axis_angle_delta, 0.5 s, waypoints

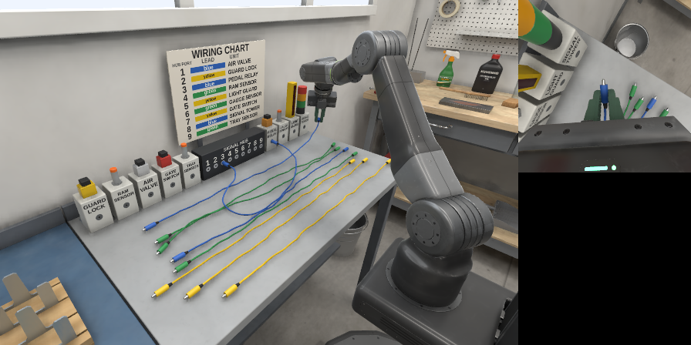R 657 -415 115, 15 -21 -97, -81 -58 0, 11. Base. Camera 16 627 556, 59 -63 -51, -72 -69 1

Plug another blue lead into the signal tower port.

position: 1.8 -3.3 -1.6; rotation: 0.01 0.00 1.00 28.5; gripper: 0.0
base: 0.0 0.0 0.0
